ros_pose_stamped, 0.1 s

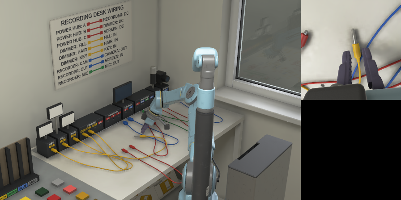R 627 -369 45, 37 28 -88, 59 -80 -1, 18. Base. Camera -699 1230 1155, 57 -71 -41, -78 -63 1
pose: {position: {x: 0.6271, y: -0.3688, z: 0.0446}, orientation: {x: -0.922, y: -0.303, z: -0.229, w: 0.078}}
gripper: {position: 0.0185}
base: {forward: 0.0000, left: 0.0000, turn_left: 0.000}

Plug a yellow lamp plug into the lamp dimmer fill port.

pose: {position: {x: 0.6333, y: -0.3640, z: 0.0229}, orientation: {x: -0.923, y: -0.303, z: -0.227, w: 0.073}}
